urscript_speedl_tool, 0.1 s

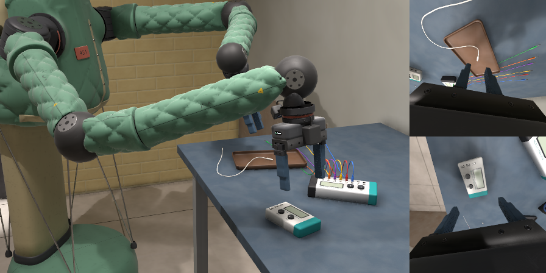R 200 417 927, 11 98 -15, 82 0 57, 90. L 144 438 1331, 33 92 -22, 56 0 83, 32. Camera 536, 0 33 94, 100 1 0

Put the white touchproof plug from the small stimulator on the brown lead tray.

speedl(in_tool([0.000, 0.001, 0.000, 0.00, 0.00, 0.00]), a=5) # right
rq_move(46) # right
speedl(in_tool([-0.004, 0.000, -0.030, 0.01, 0.03, -0.01]), a=5) # left
rq_move(180) # left
